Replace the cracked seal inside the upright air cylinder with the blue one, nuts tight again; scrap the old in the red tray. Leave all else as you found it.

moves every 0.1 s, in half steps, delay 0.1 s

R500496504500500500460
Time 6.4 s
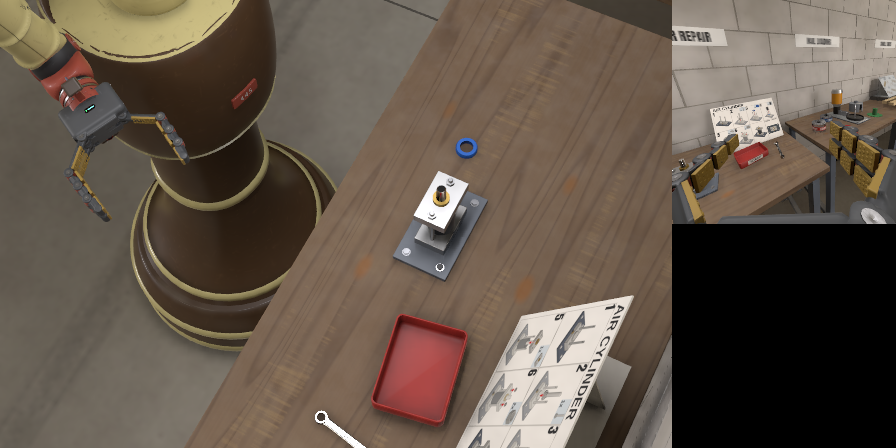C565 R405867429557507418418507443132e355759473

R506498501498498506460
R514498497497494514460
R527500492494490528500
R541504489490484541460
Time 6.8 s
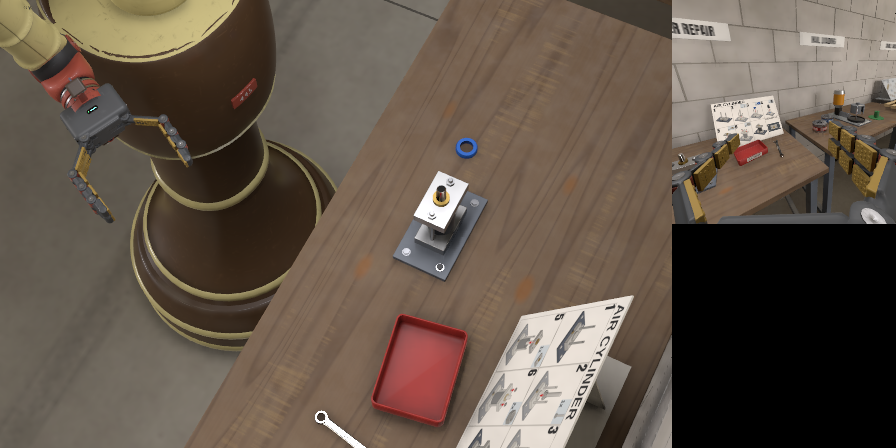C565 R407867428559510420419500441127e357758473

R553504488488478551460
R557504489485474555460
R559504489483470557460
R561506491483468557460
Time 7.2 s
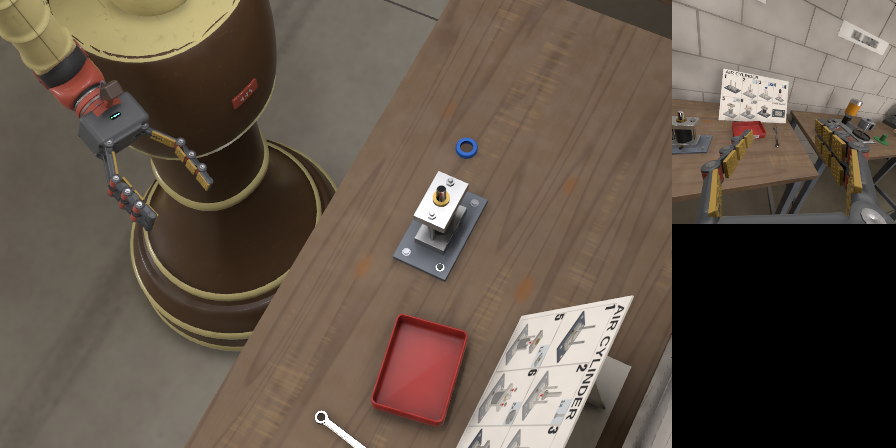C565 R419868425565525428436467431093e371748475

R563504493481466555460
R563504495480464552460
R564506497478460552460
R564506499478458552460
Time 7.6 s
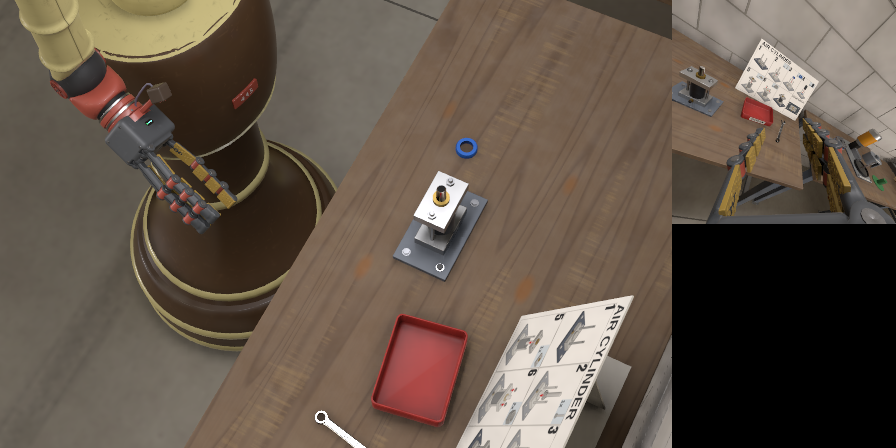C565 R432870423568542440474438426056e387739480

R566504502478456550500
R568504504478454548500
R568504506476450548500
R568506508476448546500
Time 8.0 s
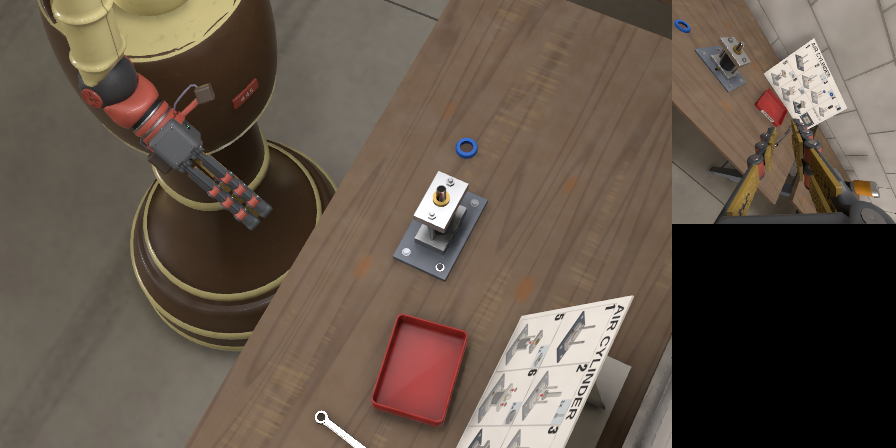C565 R447872423567558454522425437021e399733487

R569504510476446544500
R569506514476444542500
R569506516477442540500
R571506520477442538500
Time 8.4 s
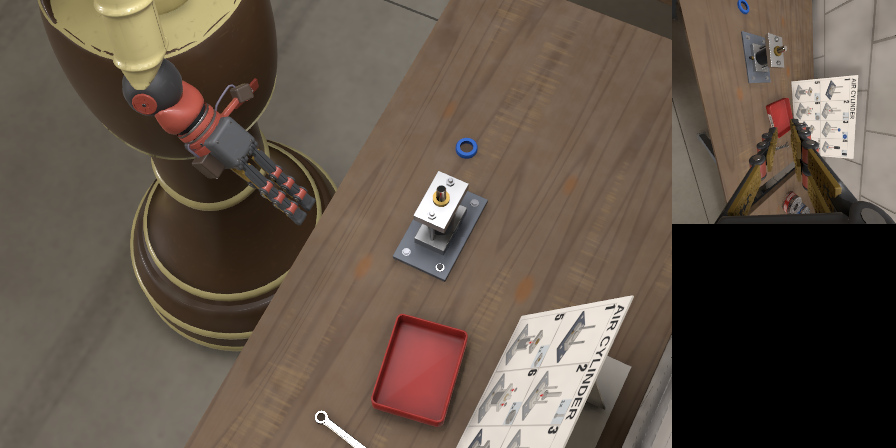C565 R461874425562572469565431468021e407730491

R571506520477440536500
R570508522479438536500
R570508526479436534500
R572508528481434533500
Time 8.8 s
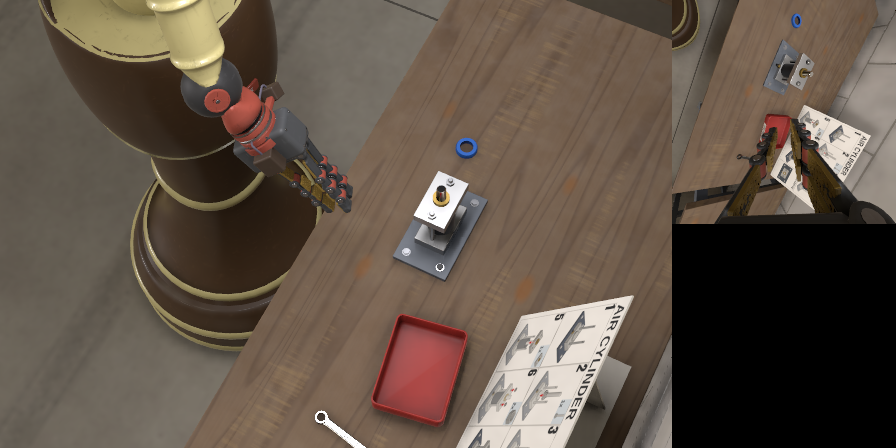C565 R479877429550585482587453518021e419728491

R570510530481432533500
R570510532483430531500
R569512538486430529500
R569512540486430529500
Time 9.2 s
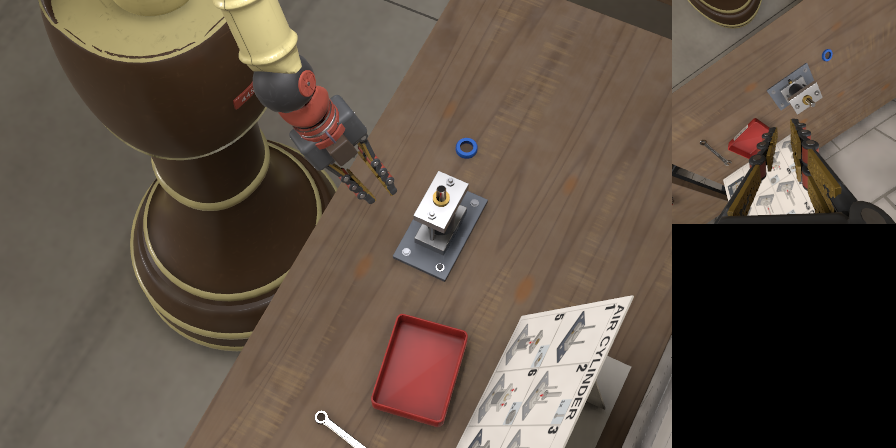C565 R492879435537593492577475559021e430727487

R567514542488428527500
R567516544490426527500
R564520546490426525500
R564522548492426525500
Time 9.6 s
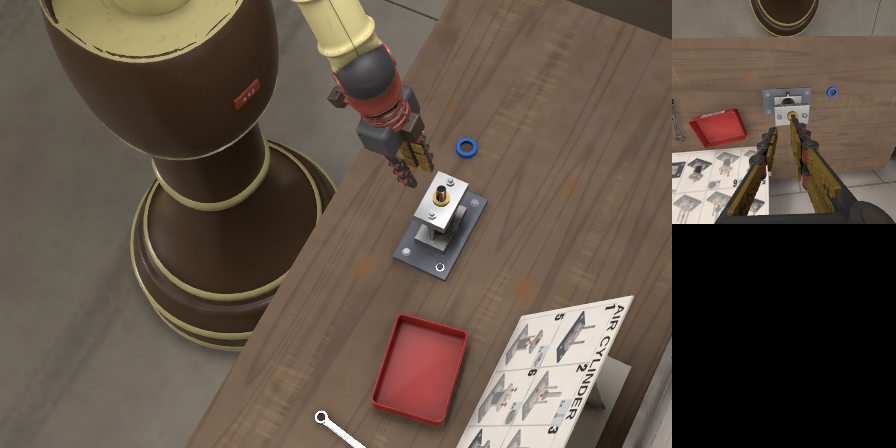C565 R507883444520598498540494592021e445729487

R560528547494430524500
R555532543496436520500
R537536535499452516500
R522536522499470510500
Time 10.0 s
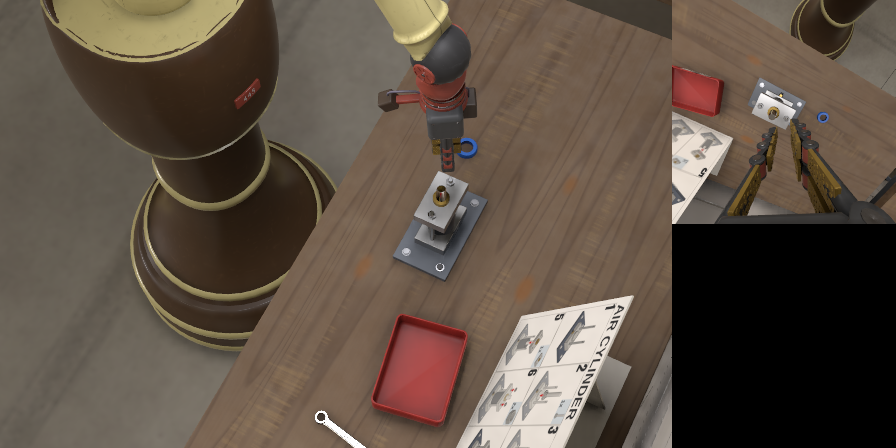C565 R520890454503600500492500600021e460737489

R507526511500486504500
hold
R496498500500498498500
hold
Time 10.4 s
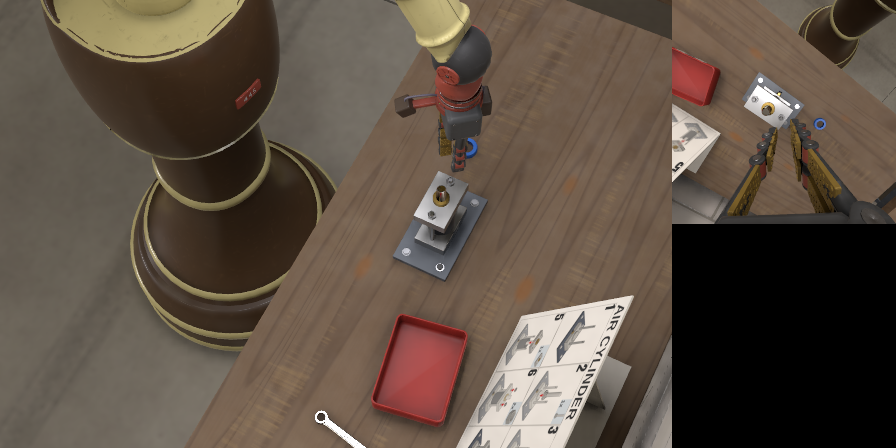C565 R522895456499600500483500599021e466742489

hold
hold
hold
R496496500
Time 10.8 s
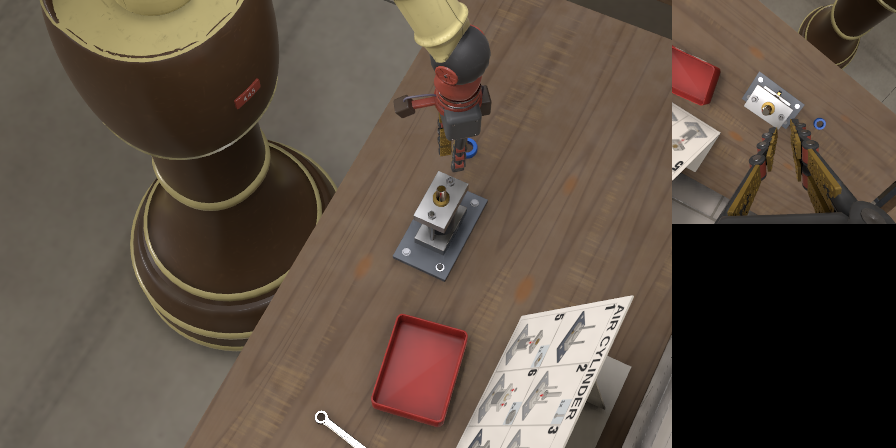C565 R522895456500600500482500598021e466742489

R494492499
hold
hold
hold
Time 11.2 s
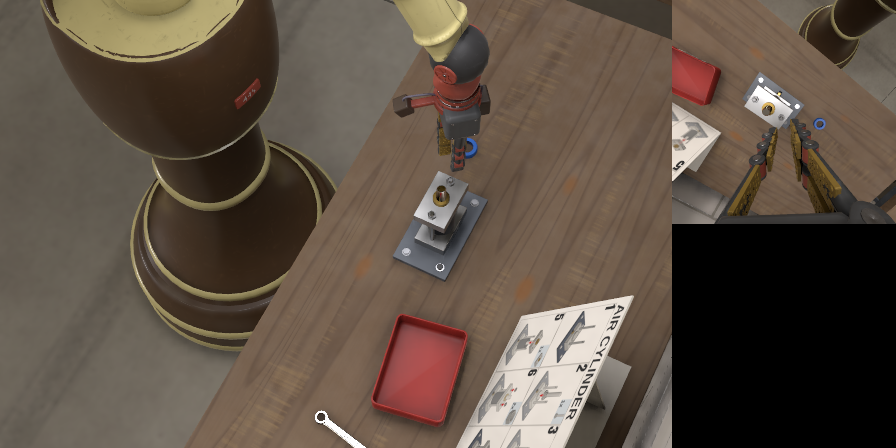C565 R522894456500600500482500598021e466741489

hold
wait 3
R496512496
R499530494500502498500
R499544494
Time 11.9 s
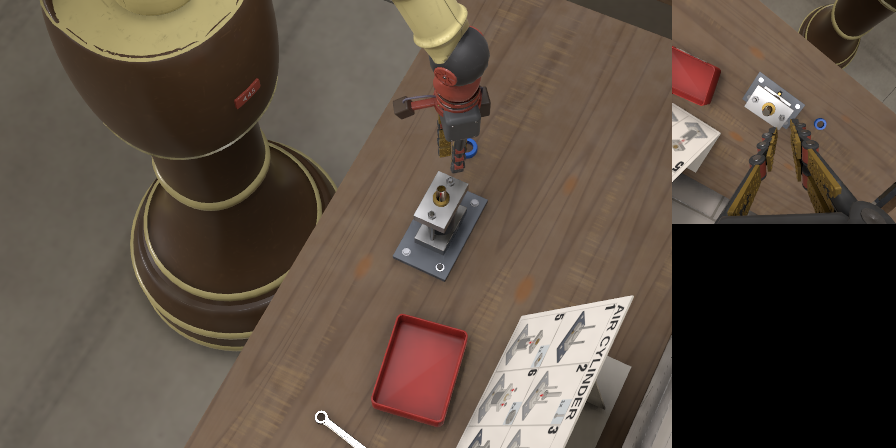C565 R522896455500600500482500598021e466742489

R498546496
R498546498500500500500
R496540500
R496530502
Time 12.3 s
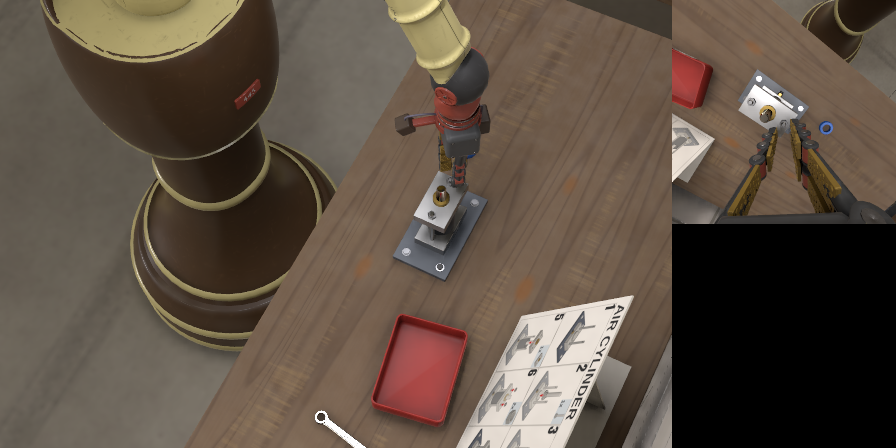C565 R522906454500600500483500599021e471749485

R496520500
R498508500
hold
R498496500
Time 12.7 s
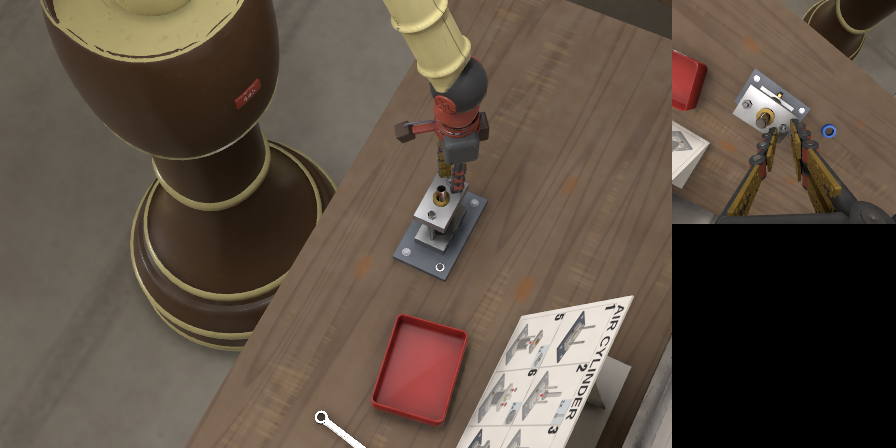C565 R522911455500600500483500599021e473752484

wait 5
R496496500500500500488
hold
hold
hold
hold
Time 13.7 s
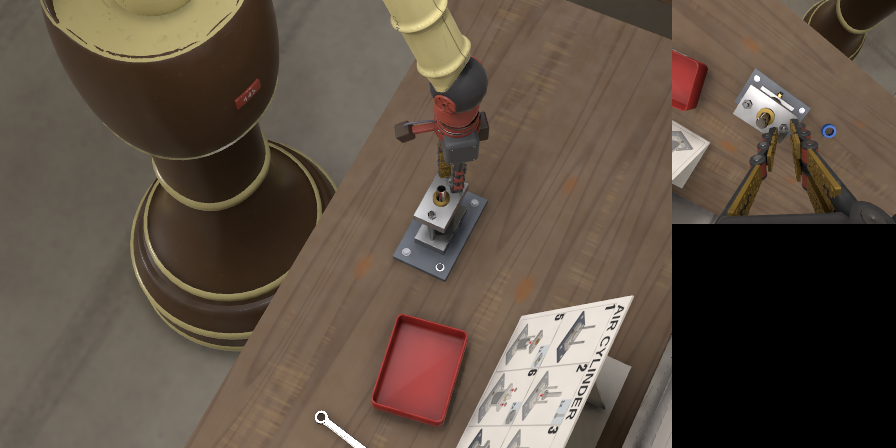C565 R522911454500600500483500599018e473752484

hold
hold
R496498500500500500494
hold
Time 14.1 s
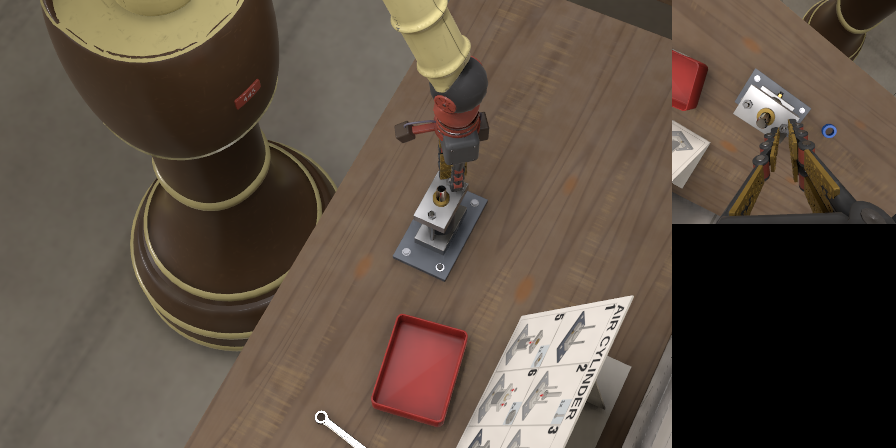C565 R522911454500600500483500599014e473752484

hold
hold
hold
R496498502500494500500
R496496502500482500500
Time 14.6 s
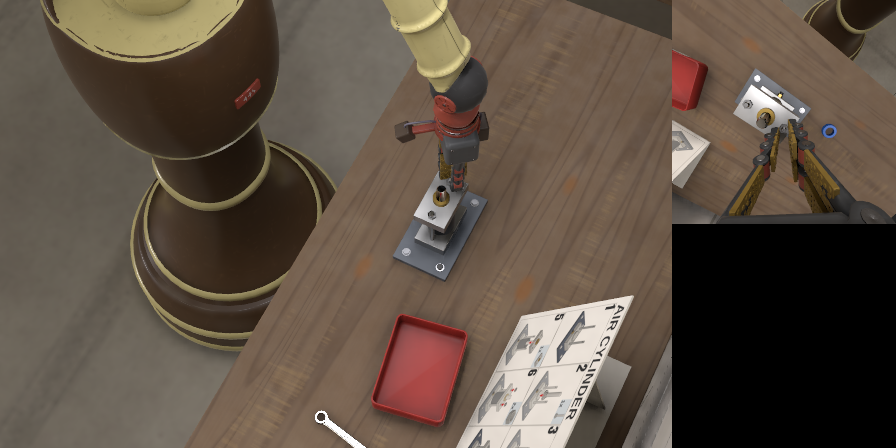C565 R522911454500600500483500599014e473752484

R496496504500456500500
R496496506500424500500
R494496505500402500500
R494496505500394500500
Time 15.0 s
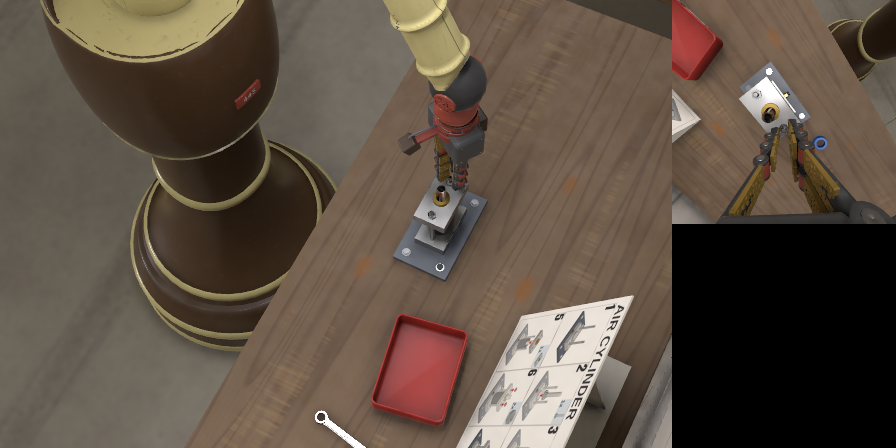C565 R522911455500600500446500584014e473752484

R492496503500394500500
R492496503500394500500
R492496501500408500514
R494496501500432500505
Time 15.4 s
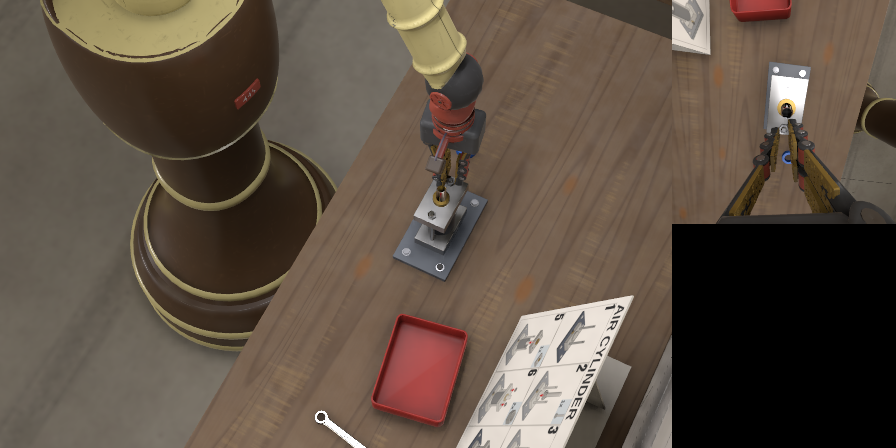C565 R521911456501600500403501524014e473751484

hold
R498498500500504500500
R500498498500546500500
R502496498500588500500
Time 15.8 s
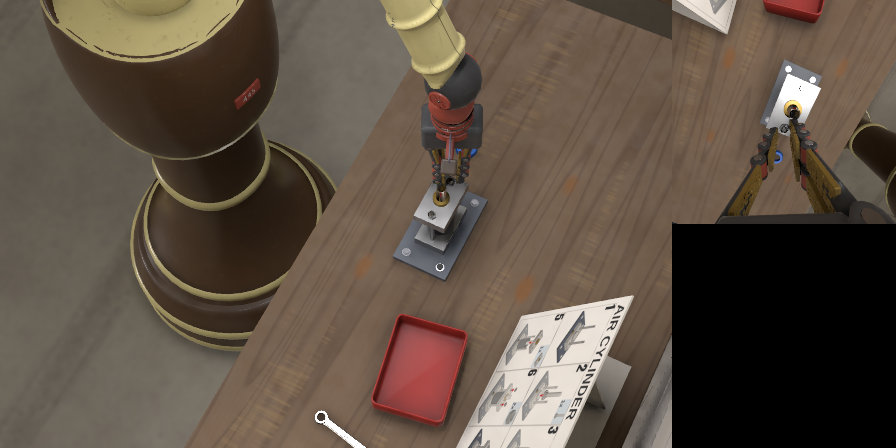C565 R521911456501600500401501516019e473752484

R502496496500616500500
R502496496500624500500
R501496494500624500500
R501496494500624498500
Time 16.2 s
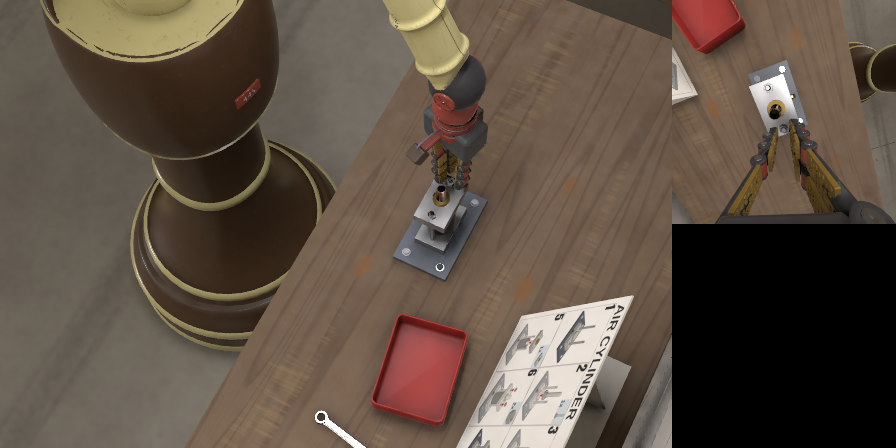C565 R522911455500600500438500579019e473752484

R499498494500608498492
R498496496500578500500
R498496498500538500500
R498496500500498500500
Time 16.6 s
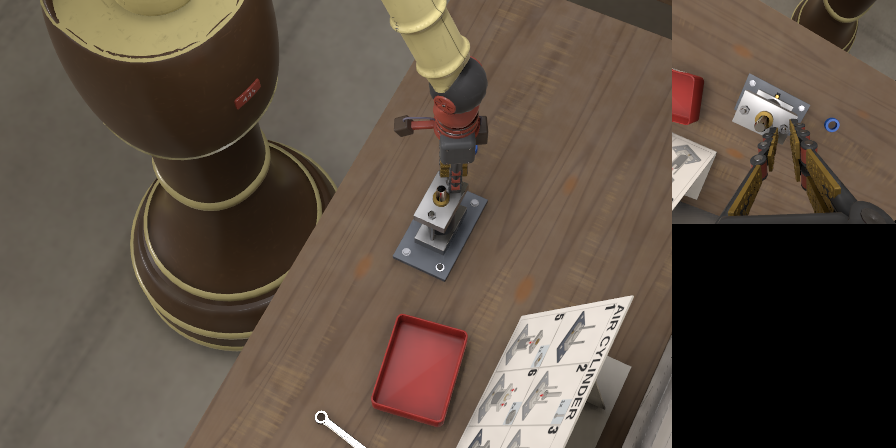C565 R522911454500600500501500600017e473752484

R496496504500454500500
R496496506500412500500
R495496508500386500500
R494496505500376500497
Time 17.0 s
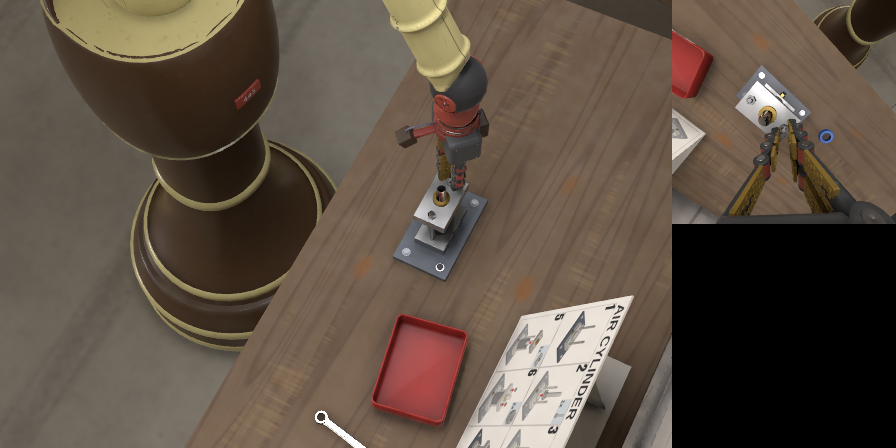C565 R522911455500600500461500592013e473752484

R492496505502376500500
R492496503502376500500
R492496503500392500506
R494496501500422500500
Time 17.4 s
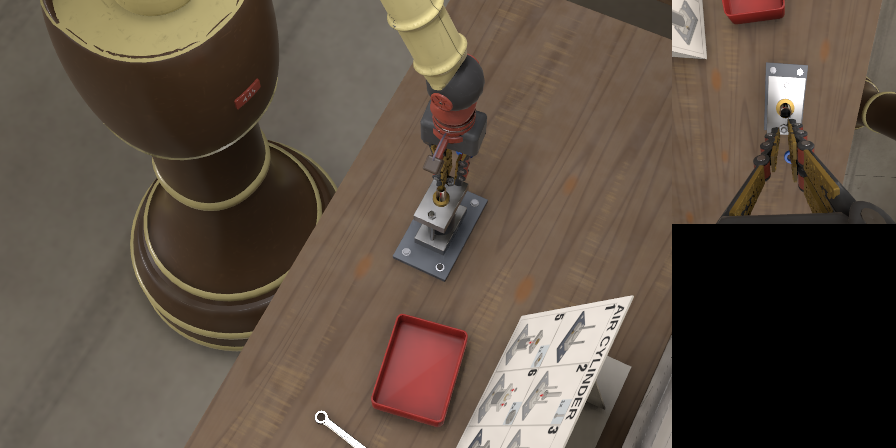C565 R521911456500600500404500528013e472752484

R496496502500462500500
R498496500500502500500
R500496500500546500500
R502496498500588500500
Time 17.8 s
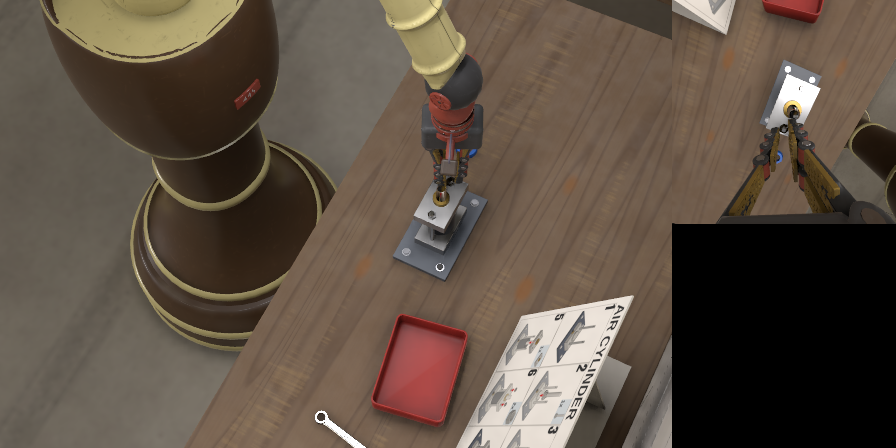C565 R520911456500600500400500510017e472752485

R502498496500614500500
R502498496500622500500
R501496494500624498500
R499496494500624498500
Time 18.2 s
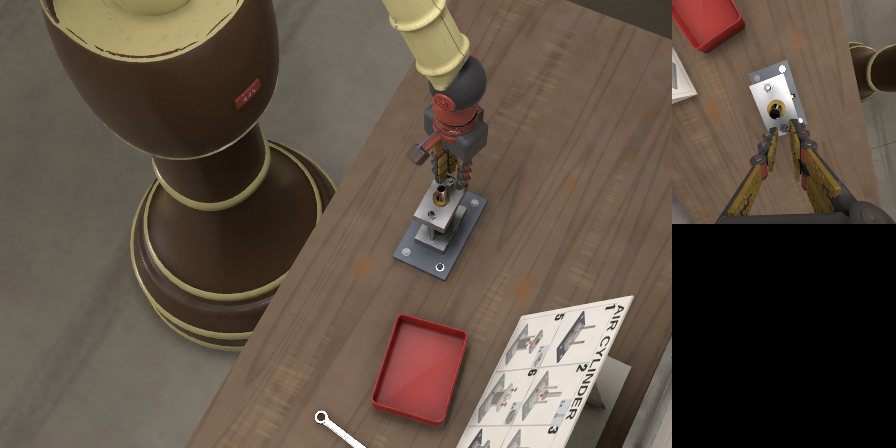C565 R522911455500600500438500578019e472753485

R499496494500608500491
R498498498500578500500
R498496500500538500500
R496496500500498500500
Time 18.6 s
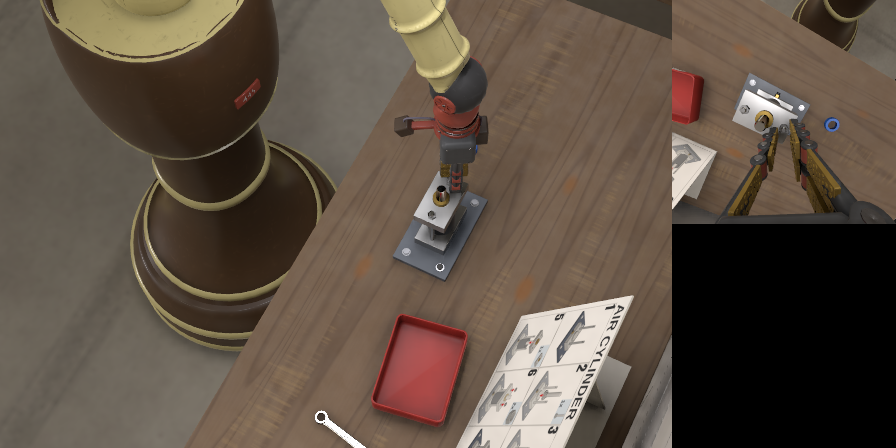C565 R522911454500600500501500600019e472753484

R496496502500454500500
R496498504500412500500
R495496508500386500500
R493496507500378500500
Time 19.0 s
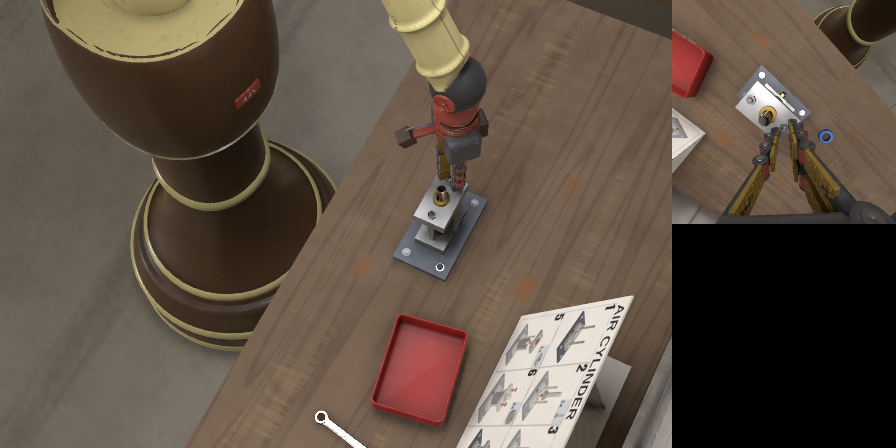C565 R522911455500600500460500592014e472753484

R492496505500376500500
R492496503500376500500
R492496503500392500514
R494496501500422500505
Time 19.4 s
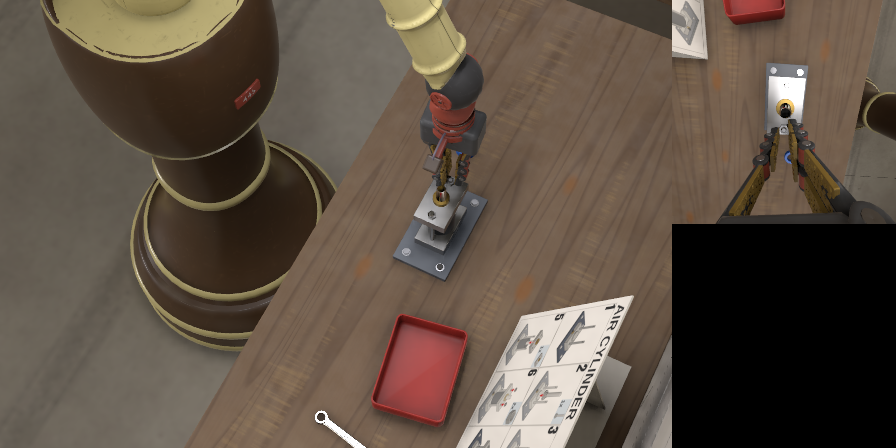C565 R521911456501600500404501528014e471752485

R496498502500462500500
R498498500500502500500
R500498500500546500500
R502496498500588500500
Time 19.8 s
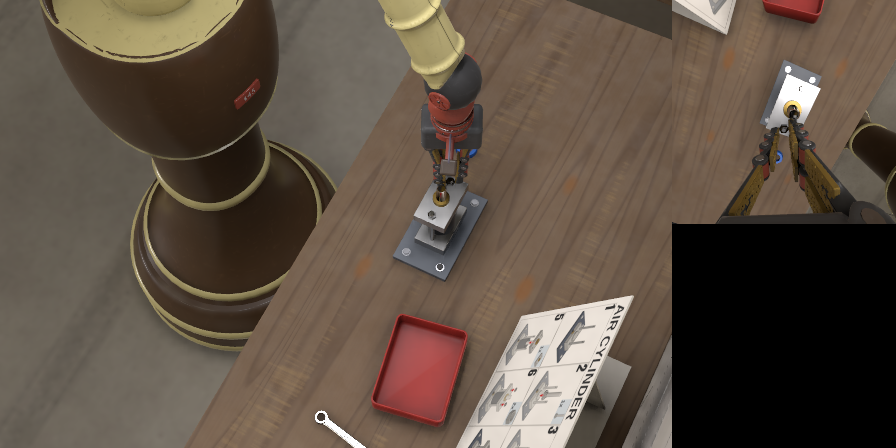C565 R520911456501600500400501510017e471752485

R502496498500614500500
R502496496500624500500
R501496494500624500500
R501496492500624498500
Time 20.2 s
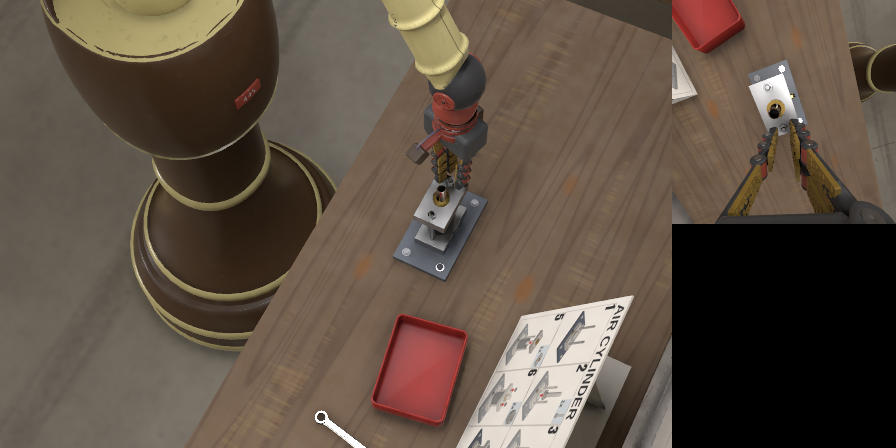C565 R522911455500600500438500579019e472753485

R499498494500608498491
R496496496500578500500
R496496498500538500500
R498496500500498500500
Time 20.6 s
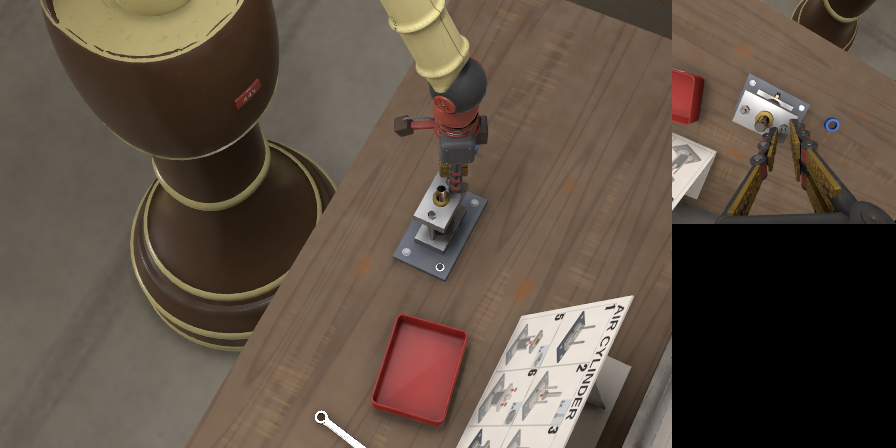C565 R522911454500600500502500600016e472753484

R498496504500454500500
R498496506500412500500
R495496508500386500500
R494496505500376500500
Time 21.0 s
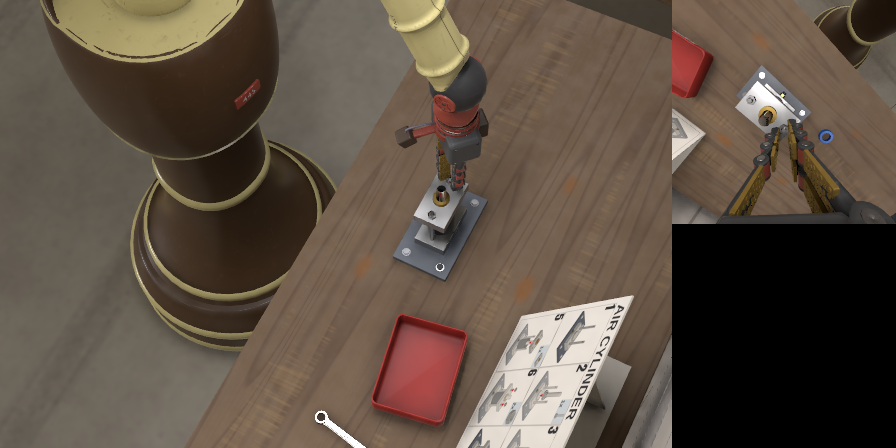C565 R522911455500600500460500592013e472753485

R492496505502376500500
R492496503502376500500
R492496503500392500506
R494496501500422500500
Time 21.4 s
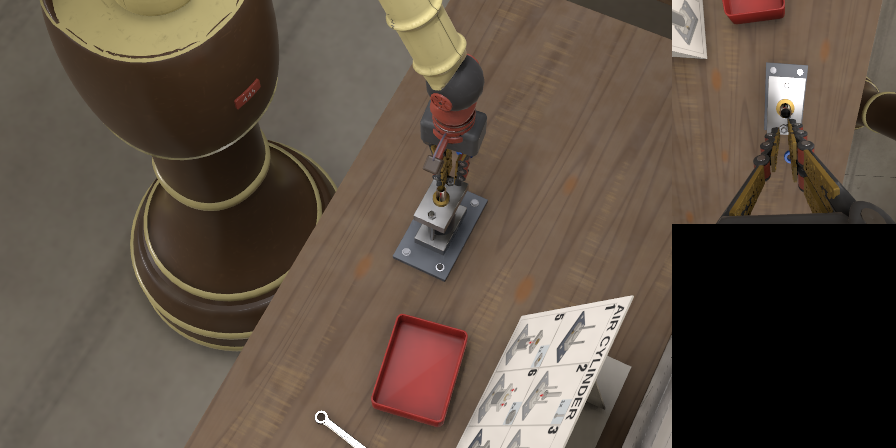C565 R521911456500600500404500527013e471753485

R496496502500454500500
R496496502500480500500
hold
hold
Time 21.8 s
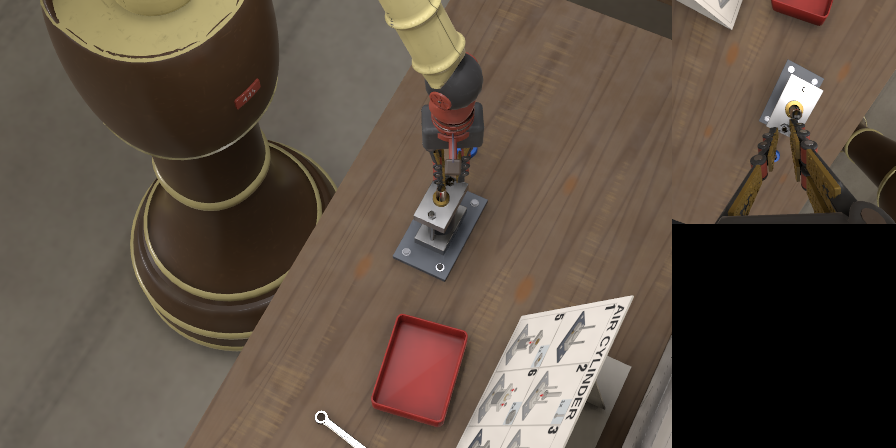C565 R520910456500600500400500498019e471752485

hold
hold
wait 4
R498498500500514500500
R500498498500534500500
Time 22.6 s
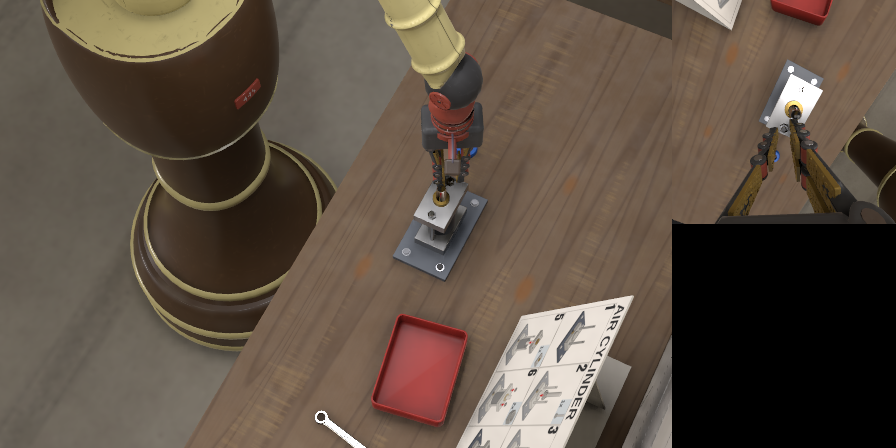C565 R520910456500600500400500500019e471752485

R500496498500570500500
R502496498500604500500
R502496496500620498500
R502496494500624498500
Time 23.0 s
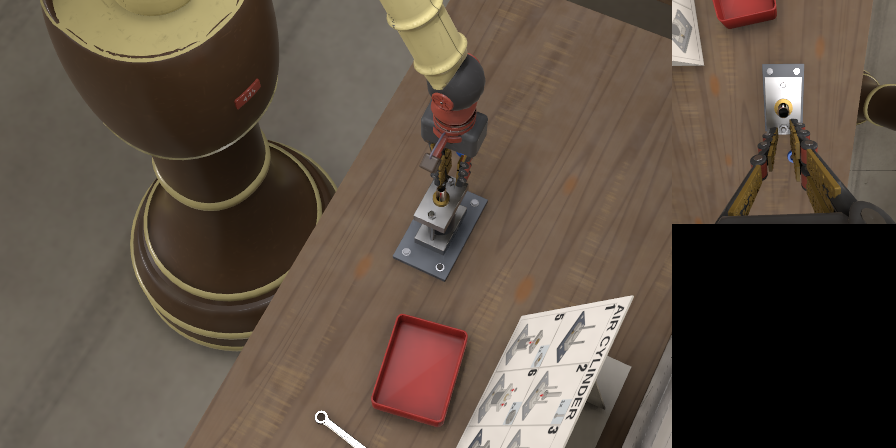C565 R521911456500600500416500554019e471753485

R501496494500624500500
R501496494500620500491
R498498496500594500500
R498498498500560500500
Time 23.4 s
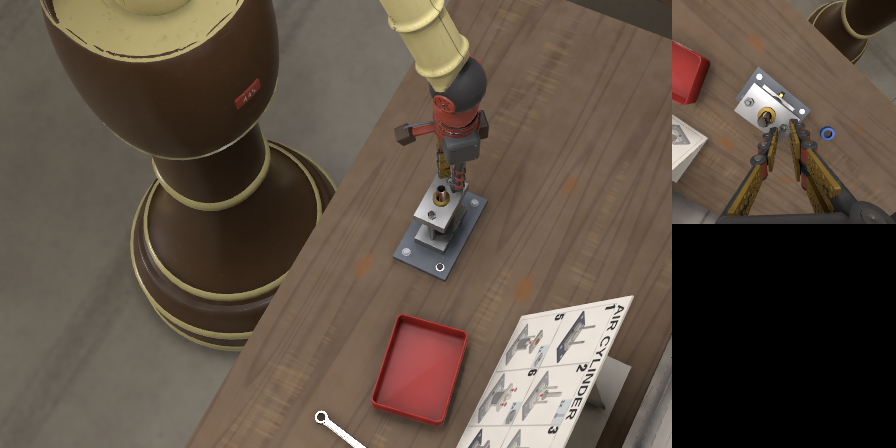C565 R522910454500600500486500599019e471753485

R496498500500516500500
R496496502500478500500
R496496504500432500500
R496496506500396500500
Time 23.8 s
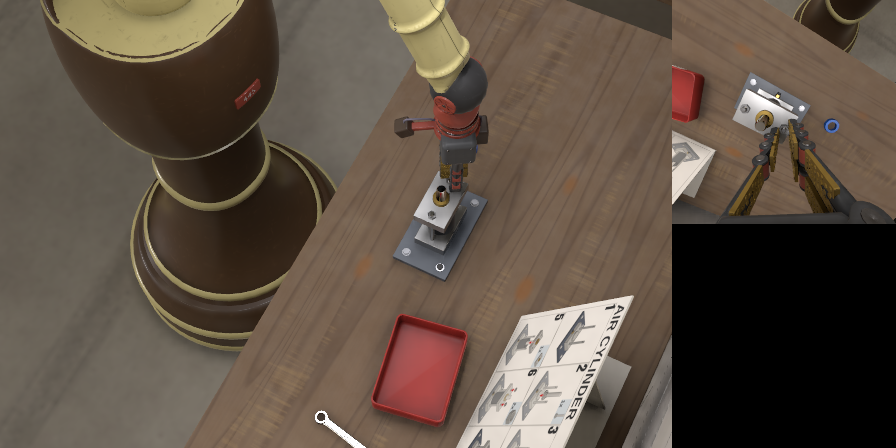C565 R522911454500600500480500598015e471753485

R494496505500378500500
R494496505500376500500
R492496503500376500500
R492496503500382500514
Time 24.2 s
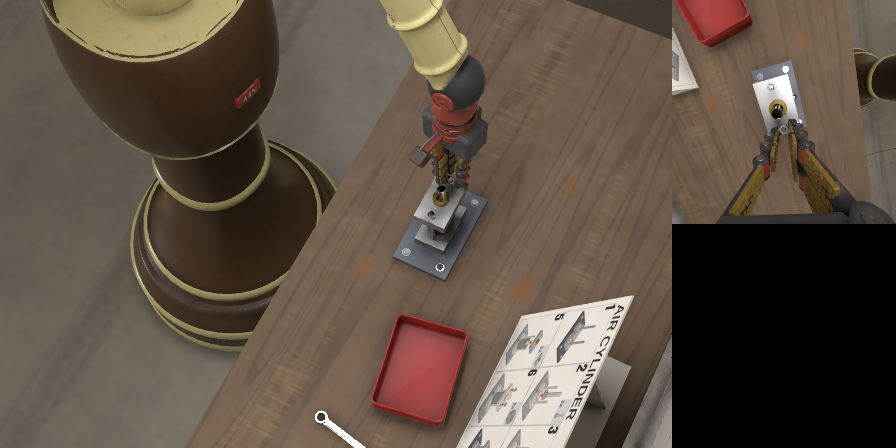C565 R521911455500600500418500557014e471753485

R492496501500408500505
R494496499500440500500
R496496500500482500500
R498496500500522500500
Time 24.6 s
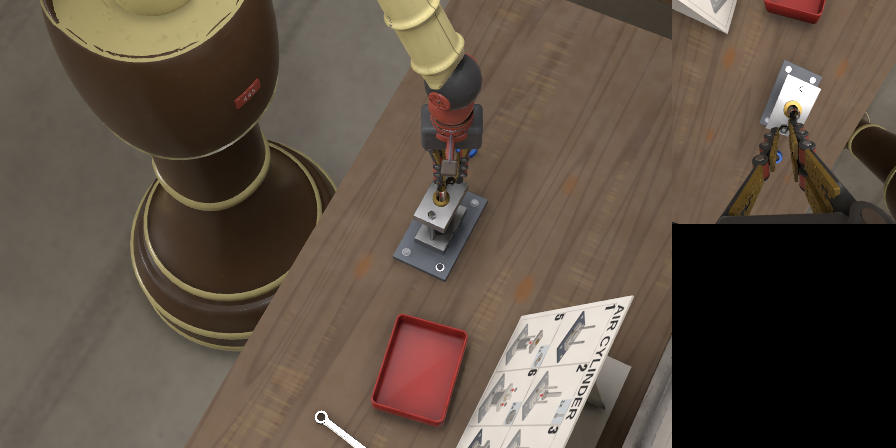C565 R520911456500600500400500502017e470753485

R500496500500568500500
R502496498500604500500
R502496496500622500500
R502496494500624500500
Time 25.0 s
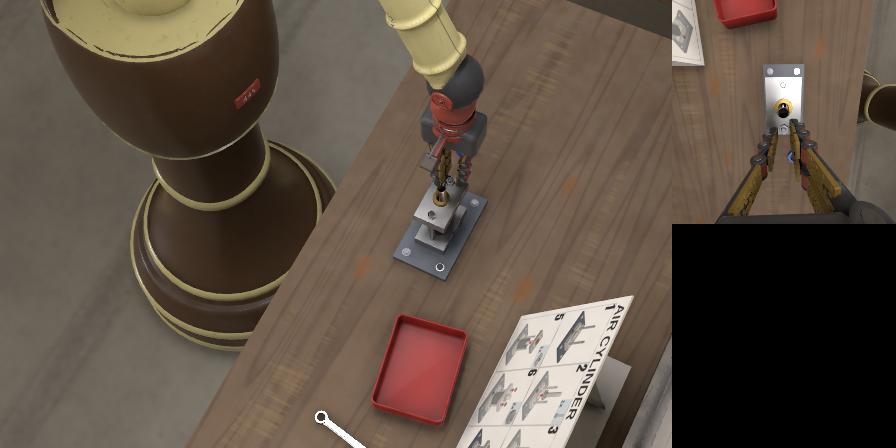C565 R521911455500600500422500563019e471753485

R502496494500624500500
R501496494500618498491
R498496496500594498500
R496496496500560500500
